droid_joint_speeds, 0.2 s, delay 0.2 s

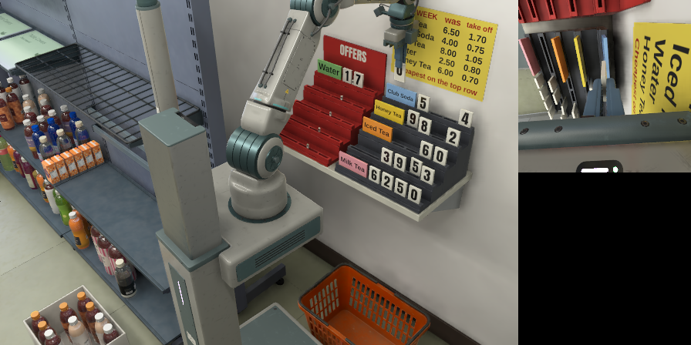R joints -13 36 -12 70 7 70 -93, 674 69 315, 8 0 -100, 99 8 8, 5. Torso joints 577. Base. Camera -551 -884 1016, 46 67 -58, 79 -61 -7

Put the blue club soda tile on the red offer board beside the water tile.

[-0.26, 0.20, 0.08, -0.15, -0.02, -0.01, 0.34, 1.00, 0.000, 0.000, 0.000, 0.00]
